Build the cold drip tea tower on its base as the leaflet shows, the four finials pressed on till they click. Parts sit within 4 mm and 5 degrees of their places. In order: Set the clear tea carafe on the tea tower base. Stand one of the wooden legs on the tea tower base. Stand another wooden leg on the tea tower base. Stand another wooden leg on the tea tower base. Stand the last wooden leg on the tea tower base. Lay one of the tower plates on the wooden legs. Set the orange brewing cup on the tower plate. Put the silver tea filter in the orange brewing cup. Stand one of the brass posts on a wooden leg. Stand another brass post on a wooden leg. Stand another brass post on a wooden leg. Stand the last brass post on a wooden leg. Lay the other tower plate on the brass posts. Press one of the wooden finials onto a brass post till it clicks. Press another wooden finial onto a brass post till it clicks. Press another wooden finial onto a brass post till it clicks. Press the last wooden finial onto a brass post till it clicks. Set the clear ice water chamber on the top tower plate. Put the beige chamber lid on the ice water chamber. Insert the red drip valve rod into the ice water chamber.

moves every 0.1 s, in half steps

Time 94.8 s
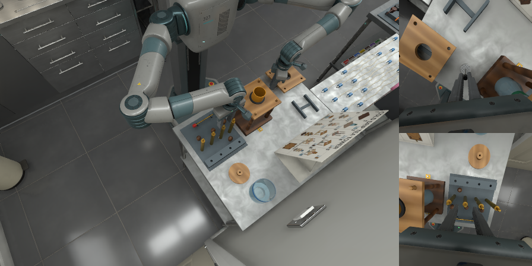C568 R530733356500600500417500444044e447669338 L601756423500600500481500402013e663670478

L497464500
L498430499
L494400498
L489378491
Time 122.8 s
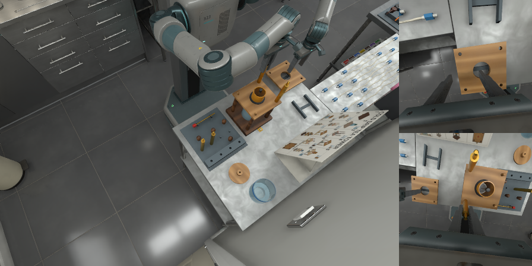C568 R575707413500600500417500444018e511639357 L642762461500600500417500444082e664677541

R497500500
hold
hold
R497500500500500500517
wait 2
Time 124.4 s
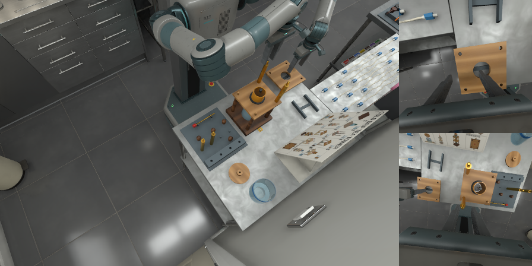C568 R573688410500600500417500444035e507630359 L642762461500600500417500444082e664677541

R425506419500500500509e412524449
R413540405e398546437
R408556401e392558438
R407562403e390562444
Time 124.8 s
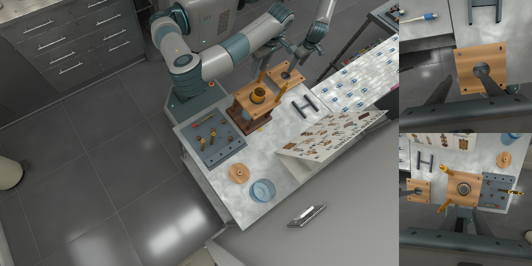C568 R560694395500600500417500444044e491635350 L642762461500600500417500444082e664677541

R409564404e387566449
R409564404e385564458
R408564401e381564465
R407564400e378564473
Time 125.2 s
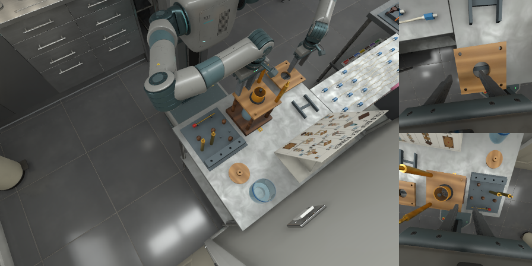C568 R546705379500600500417500444044e472645342 L642762461500600500417500444082e664677542

R407564400e377564480
R407564403e383564488
R410564403e385562495
R409566404e390560502
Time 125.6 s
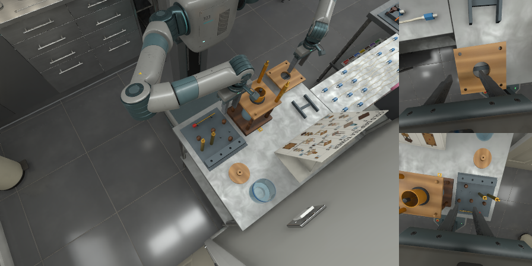C568 R531715363500600501417500444044e452656340 L642762461500600500417500444082e664677542

R412568407e393556507
R422572419
R436574433
R459562456
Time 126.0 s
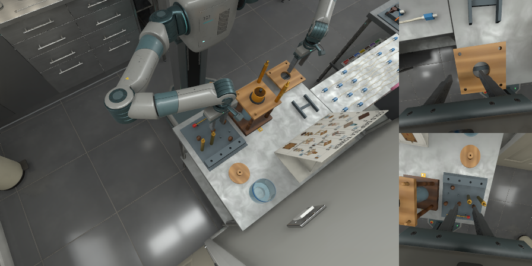C568 R521726351500600501417500444044e436664341 L642762461500600500417500444082e664677541

R477548477
R491530492
R497518500
hold
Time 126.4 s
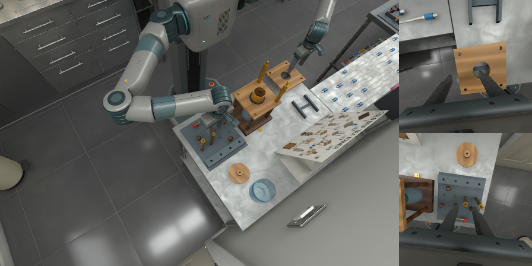C568 R518732348500600500417500444044e433668341 L642762461500600500417500444082e664677541

R499502502
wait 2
R500510500
R498524499
R498552499
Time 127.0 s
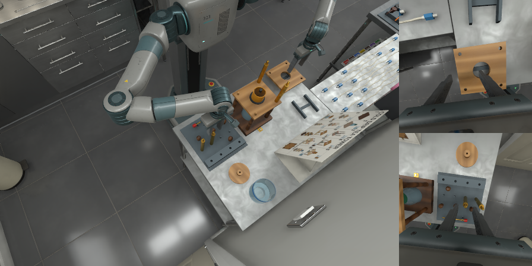C568 R518734347500600500417500444044e433669341 L642762461500600500417500444082e664677541

R497572500
R497584500
R499578502e504534498
R499562502498500499500
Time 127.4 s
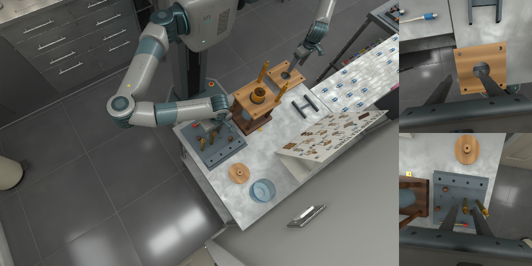C568 R518745347500600500417500444044e434675341 L642762461500600500417500444082e664677541

R499542502
R499522502
hold
hold
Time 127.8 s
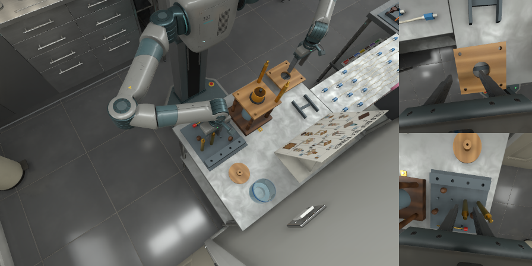C568 R518752347500600500417500444044e434677341 L642762461500600500417500444082e664677542

hold
hold
R499498502500500500466
hold
hold
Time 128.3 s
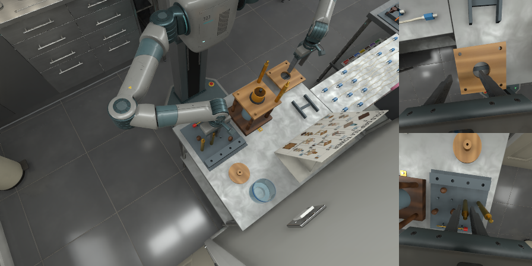C568 R518752347500600500417500444018e434677341 L642762461500600500417500444082e664677541

hold
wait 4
R497482500
R499464502
R506428505
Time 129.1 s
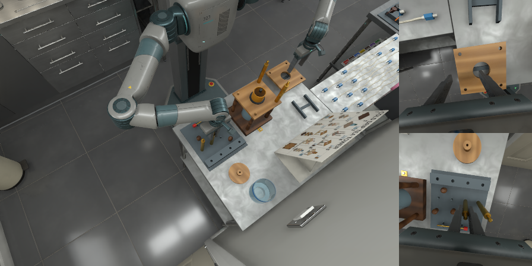C568 R518750347500600500417500444018e433677341 L642762461500600500417500444082e664677541

R518402510
R541386520
R563384528e574438488
R582390534e591436487
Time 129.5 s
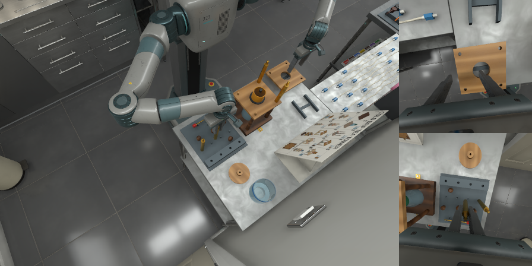C568 R523734349500600500417500444018e439669340 L642762461500600500417500444082e664677541

R590396539e604436490
R596400542e610436496
R595400543e611438501
R596400542e610434508
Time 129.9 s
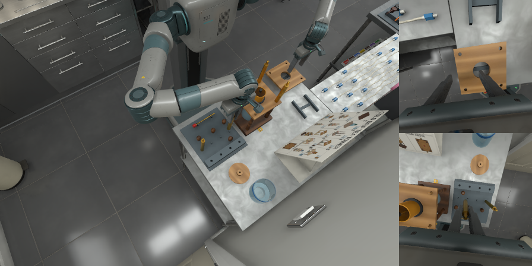C568 R539717356500600500417500444018e456658339 L642762461500600500417500444082e664677541

R595400543
R596400542
R595404543
R588420540
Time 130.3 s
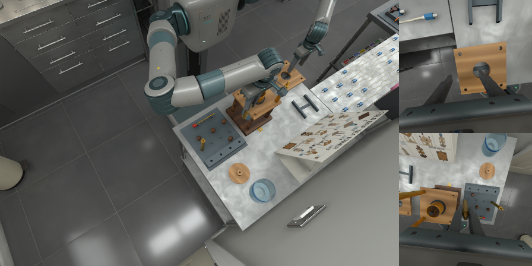C568 R555702362500600500417499444018e474648342 L642762461500600500417500444082e664677541

R576442535
R554476523
R532506515
R513522506
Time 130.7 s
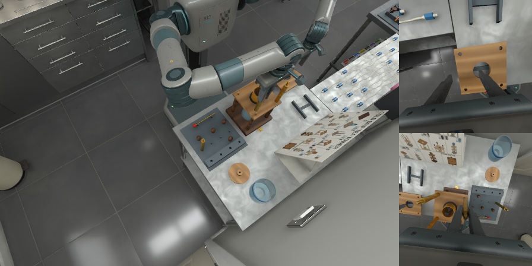C568 R565695367500600500417499444018e485644345 L642762461500600500417500444082e664677541

R503524503
R499518502
R496512502
hold
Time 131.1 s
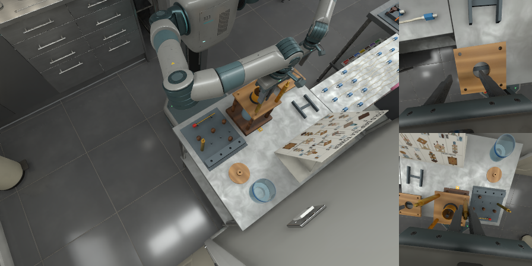C568 R566699367500600500417500444018e485646344 L642762461500600500417500444082e664677541

hold
hold
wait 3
R498502499
R501506498
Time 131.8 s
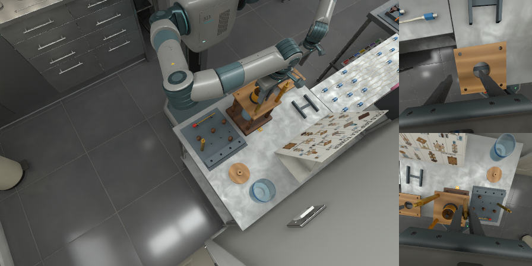C568 R566700367500600500417500444018e485646344 L642762461500600500417500444082e664677541

R501510498
R500512500
R498512499
R497512500
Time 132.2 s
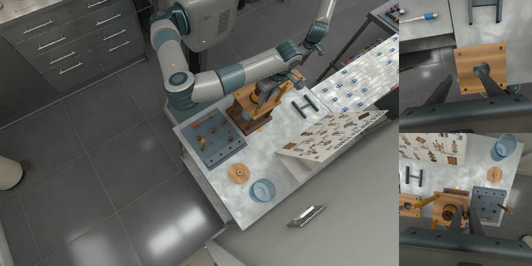C568 R567702367500600500417500444018e486647344 L642762461500600500417500444082e664677541

R497512500
R496512502e498504499
R497514500
R497514500
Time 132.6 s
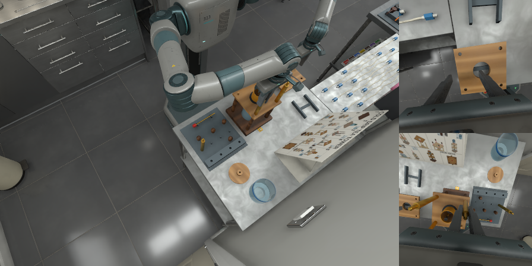C568 R567704367500600500417500444018e486648344 L642762461500600500417500444082e664677541

R497512500
R496512502
hold
hold
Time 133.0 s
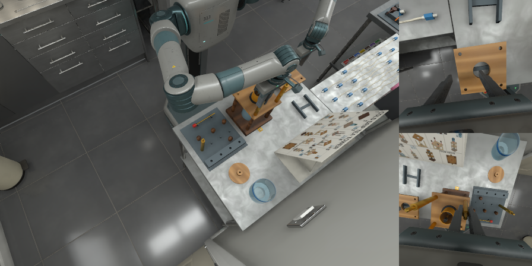C568 R567706367500600500417500444018e485649343 L642762461500600500417500444082e664677541

hold
R497500500500500500517
hold
hold
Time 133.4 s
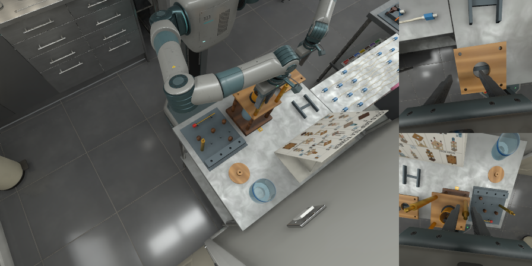C568 R567707367500600500417500444035e485649343 L642762461500600500417500444082e664677541

hold
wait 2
R497482500
R497460500
R497424500
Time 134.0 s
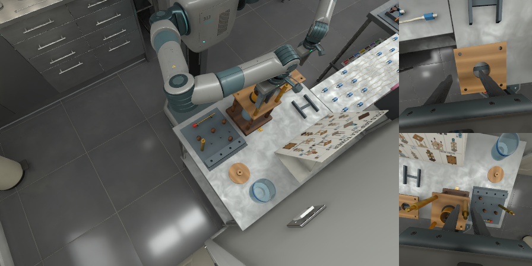C568 R567704367500600500417500444035e486648344 L642762461500600500417500444082e664677541

R494396500
R484388497e493442517
R467400489e471434517
R437448474e434452506
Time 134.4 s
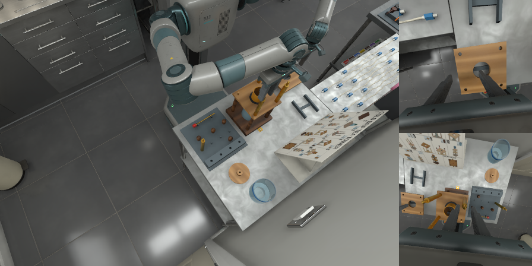C568 R565688366500600500417500444035e484639346 L642762461500600500417500444082e664677541

R411496462500500500509e407486491
R392540453e389524478
R386564451e385546474
R386576451e385558476
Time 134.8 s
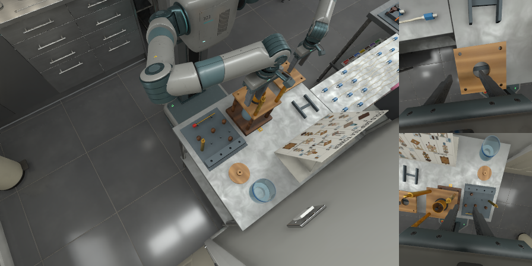C568 R552689360500600500417500444044e468639344 L642762461500600500417500444082e664677541

R388580452e385562482
R388582452e386564488
R388582452e385564495
R388582452e385566501
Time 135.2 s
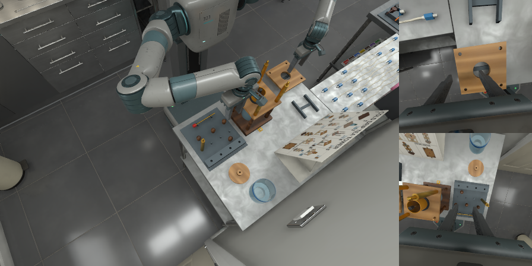C568 R533704351500600500417500444044e449649342 L642762461500600500417500444082e664677542

R388584452e390564507
R391586452e392560514
R394588455
R408586462
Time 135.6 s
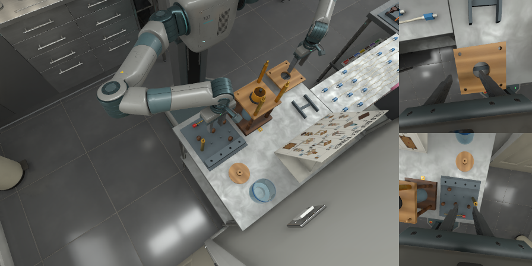C568 R515718343500600500417500444044e430659343 L642762461500600500417500444082e664677542

R427582471
R455566482
R475550492
R491530498
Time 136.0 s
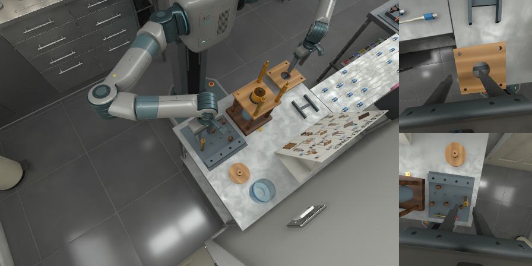C568 R506730339500600500417500444044e421666346 L642762461500600500417500444082e664677541

R496518502
hold
hold
hold
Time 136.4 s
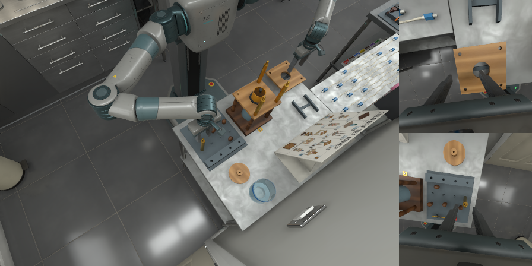C568 R506733339500600500417500444044e421668346 L642762461500600500417500444082e664677541

hold
R500510500
R498524499
R498552499
R497574500e503526497
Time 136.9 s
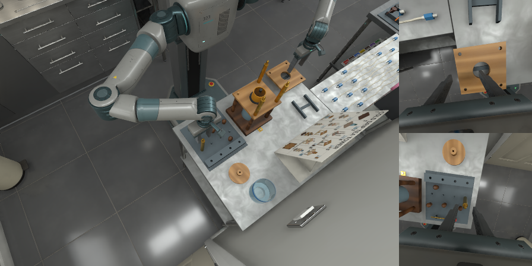C568 R506735339500600500417500444044e421669346 L642762461500600500417500444082e664677541

R499584502
R497578503
R499560502
R499542502
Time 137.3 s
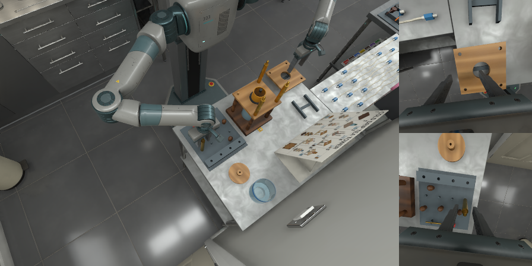C568 R506749339500600500417500444044e421674345 L642762461500600500417500444082e664677541

R499522502
hold
hold
hold
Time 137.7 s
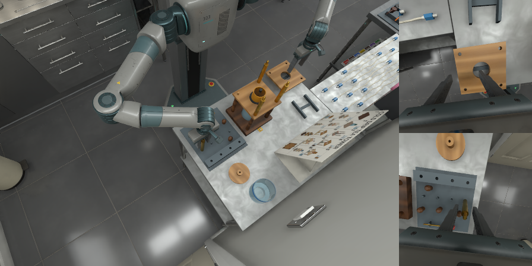C568 R506752339500600500417500444044e421675345 L642762461500600500417500444082e664677541

R499498502500500500465
hold
hold
hold
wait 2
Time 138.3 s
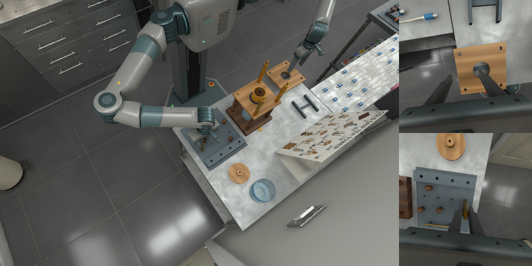C568 R506752339500600500417500444018e421675345 L642762461500600500417500444082e664677541

R499482502
R499464502
R503430508500500500500
R513406519
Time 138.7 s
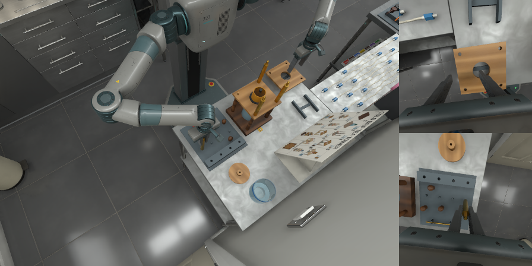C568 R506746339500600500417500444018e421674345 L642762461500600500417500444082e664677541

R530394542e529452491
R547398565e550446485
R561406582e567444481
R567414591e578444481
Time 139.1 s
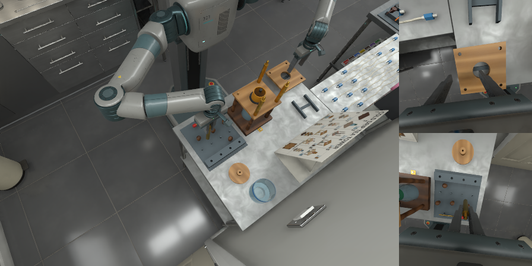C568 R514729349500600499417500444018e427665344 L642762461500600500417500444082e664677541

R569416595
R569420597
R569420597
R569420597
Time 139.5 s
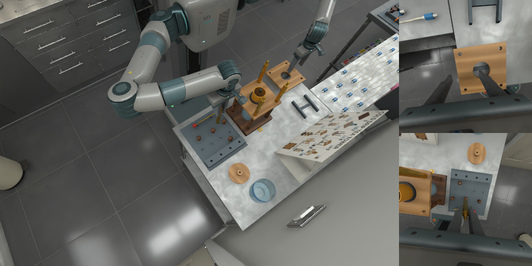C568 R525717364500600499417499444018e442656341 L642762461500600500417500444082e664677541

R570420596e605434502
R570420596e607430508
R570420596e603424516
R569422597
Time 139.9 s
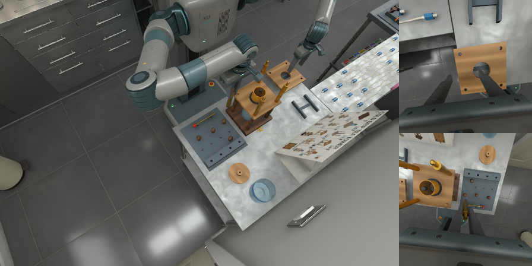C568 R537704380500600500417499444018e459645342 L642762461500600500417500444082e664677541

R566430595
R560444587
R546474566
R530500545
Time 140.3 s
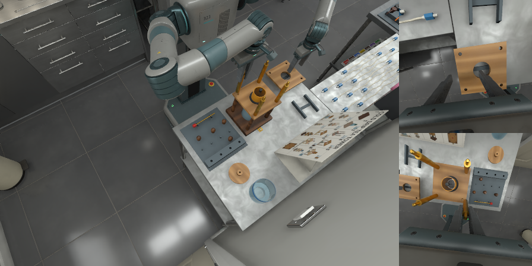C568 R546696393499600499417499444018e474635346 L642762461500600500417500444082e664677541

R514516523
R504518511
R499514504e504504498
R499508502
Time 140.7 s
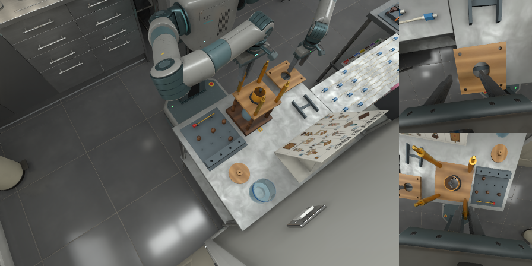C568 R548699395500600500417500444018e478636347 L642762461500600500417500444082e664677541

R499504502
hold
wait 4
R494498500
hold
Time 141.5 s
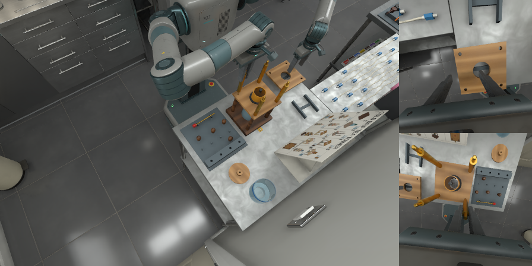C568 R548700395500600500417500444018e478636347 L642762461500600500417500444082e664677541

hold
hold
hold
R497502500
R498506499
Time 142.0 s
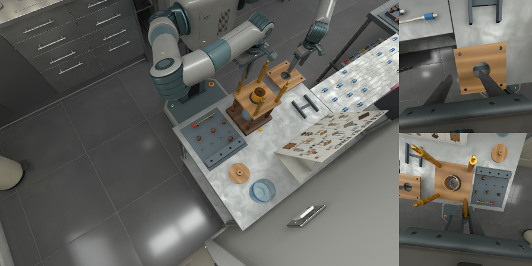C568 R548700395500600500417500444018e478636347 L642762461500600500417500444082e664677541

R500510497
R500512497
R498512499
R497512500
